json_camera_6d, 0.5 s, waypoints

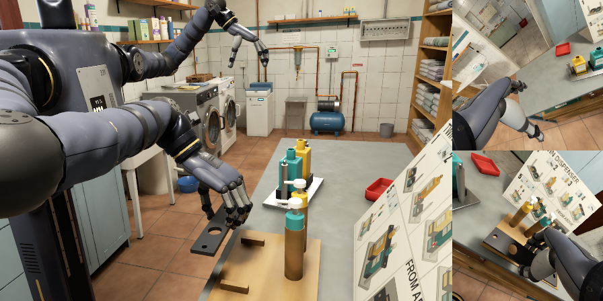R -4 125 620, 5 95 32, 95 6 -30, 37, tips 15 20 124, 21 72 125, 4 73 125, -13 73 121, -28 69 109. L 74 -298 1101, 5 94 32, -98 -1 18, 96, tips 15 12 123, 21 -106 124, 4 -106 125, -13 -107 122, -28 -104 102. Base. Camera 425, -5 -94 -32
{"right": {"position": [-0.004, 0.125, 0.620], "rotation": [0.307, -0.320, 0.896, 0.951, 0.058, -0.305], "gripper": 0.037, "thumb": [0.015, 0.020, 0.124], "index": [0.021, 0.072, 0.125], "middle": [0.004, 0.073, 0.125], "ring": [-0.013, 0.073, 0.121], "little": [-0.028, 0.069, 0.109]}, "left": {"position": [0.074, -0.298, 1.101], "rotation": [-0.172, 0.328, -0.929, -0.984, -0.011, 0.178], "gripper": 0.096, "thumb": [0.015, 0.012, 0.123], "index": [0.021, -0.106, 0.124], "middle": [0.004, -0.106, 0.125], "ring": [-0.013, -0.107, 0.122], "little": [-0.028, -0.104, 0.102]}, "base": [0.000, 0.000, 0.000]}

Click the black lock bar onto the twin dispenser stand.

{"right": {"position": [-0.019, 0.107, 0.624], "rotation": [0.306, -0.318, 0.897, 0.951, 0.061, -0.303], "gripper": 0.023, "thumb": [0.014, 0.035, 0.121], "index": [0.020, 0.063, 0.124], "middle": [0.004, 0.069, 0.124], "ring": [-0.012, 0.070, 0.122], "little": [-0.027, 0.069, 0.109]}, "left": {"position": [0.074, -0.298, 1.101], "rotation": [-0.172, 0.328, -0.929, -0.984, -0.011, 0.178], "gripper": 0.096, "thumb": [0.015, 0.012, 0.123], "index": [0.021, -0.106, 0.124], "middle": [0.004, -0.106, 0.125], "ring": [-0.013, -0.107, 0.122], "little": [-0.028, -0.104, 0.102]}, "base": [0.000, 0.000, 0.000]}
